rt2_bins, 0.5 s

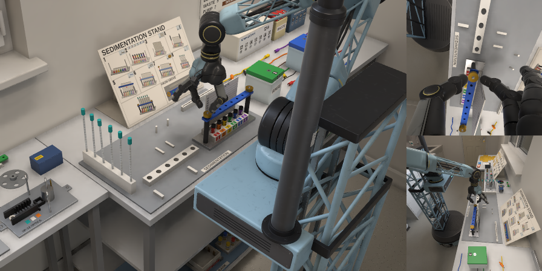R 486 -191 964, 0 1 -100, 99 12 0, 26, tips 0 -26 176, 30 104 171, 0 23 178, -30 111 168. Camera -419 969 1952, 49 -63 -60, -76 -65 6

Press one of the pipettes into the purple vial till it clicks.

0 130 208 158 127 127 186 212 128 128 129 128 138 120 128 128 128 128 135 122
